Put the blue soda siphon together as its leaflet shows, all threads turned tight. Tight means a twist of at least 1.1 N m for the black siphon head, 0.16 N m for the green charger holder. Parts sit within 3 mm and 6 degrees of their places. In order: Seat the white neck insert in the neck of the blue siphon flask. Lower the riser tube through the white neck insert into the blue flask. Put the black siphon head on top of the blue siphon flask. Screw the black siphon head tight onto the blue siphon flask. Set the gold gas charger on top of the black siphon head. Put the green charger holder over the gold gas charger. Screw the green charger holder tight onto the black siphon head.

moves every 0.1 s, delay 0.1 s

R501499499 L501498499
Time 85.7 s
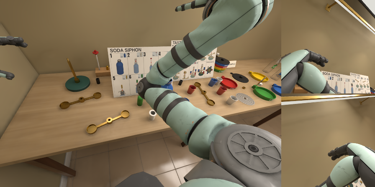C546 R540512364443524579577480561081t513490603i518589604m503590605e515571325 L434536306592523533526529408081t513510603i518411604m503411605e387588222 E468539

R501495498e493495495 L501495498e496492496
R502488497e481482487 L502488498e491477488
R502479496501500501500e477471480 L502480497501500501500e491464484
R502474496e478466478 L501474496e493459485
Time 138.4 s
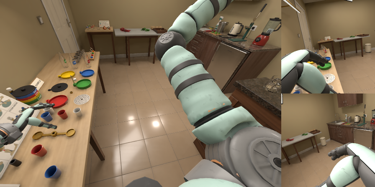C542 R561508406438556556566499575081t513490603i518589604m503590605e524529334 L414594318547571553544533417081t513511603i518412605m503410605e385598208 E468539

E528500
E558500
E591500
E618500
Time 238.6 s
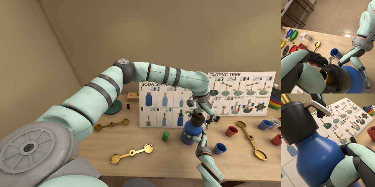C541 R564639329454524585588499548074t514497604i520584604m506583606e563630207 L565611328482598508410480539068t513501604i518421605m503421605e482552339 E534538

L500499501t500494500i500505500
Rt500544494 L500499501500501500500t500494500i500505500m500505500
Lt499499500i500505500m500505500
L500498499500501500500t499500500i500505500m500505500
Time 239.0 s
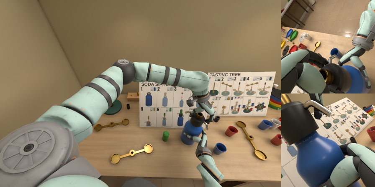C541 R564639329454524585588499548075t514496604i520584604m506583606e563630207 L565611328482598508410480540058t514497604i517426605m503426605e482552339 E534538

L500498499500504500500i500505500m500505500
L500499499500508500500i500501500m500505500
L500499499500518500500m500505500
L499499499500528500500t499497501i500501500m500501500
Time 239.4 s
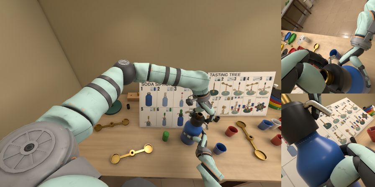C541 R564639329454524586588499548075t514497604i520584604m506583606e563630207 L565611328482598509412480544055t513498604i517430605m503431605e482553338 E534538

L498499499500536500500t500475498i500514498m500506498
L498499498500542500500t501455490i500528494m501513496
L498500498500545500500t499444478i503537489m501518494
L497500497500546500500t492447479i505536489
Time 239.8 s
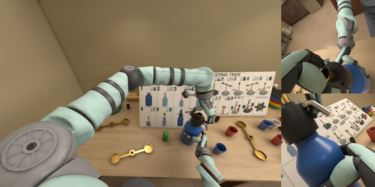C541 R563639329455524586589498546074t515497604i519584604m506583606e561630207 L566611328489598516446480582048t527493604i512431604m503434605e488558335 E534538

Rt501549493i498472501m498477497 L496501497500547500500t485449478i505538488m501519494
L495501498501548500500t479450477i505539486m501520493
L495501500501545500500t475450476i506540485m502520493
L497502500502539501500t474448475m502518494
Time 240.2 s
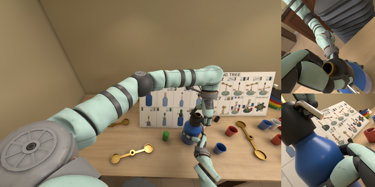C541 R564639329459524588590497543076t515496604i519585604m505585605e557631207 L566611328502598518504482598039t542488601i511433604m502439604e499560330 E534538

L497502502503525501500
hold
hold
Rt498550492m501476498
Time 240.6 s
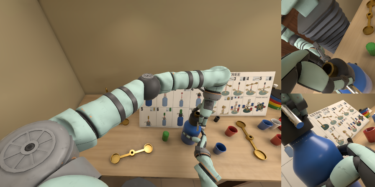C541 R563640329458524588590498544076t516495604i518584604m504584605e558631208 L565611328507598516535483592039t541488601i511433604m501440604e503560326 E534538

L497502501502503500500t480452480i506535489m502514495
L498502501503494500500t493481498i503511499m501505499e495497505
L499502501503483500500t501500500i500499500m500499500
L499501501502473500500t501500500
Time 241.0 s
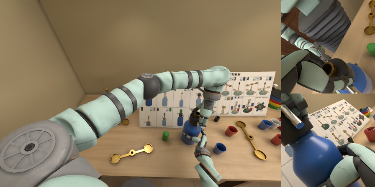C541 R564640329457524587590499544076t516495604i518584604m504584605e559631208 L565611328506598516532483593039t540489601i511433604m501440604e503559326 E534538

L499501500501468500500t502500499i499498500m500498500
L499500500501478500500t502499499i499498500m500498500
Lt495503501i501494501m501494501
Rt497549492 Lt485507503i503489501m501488501
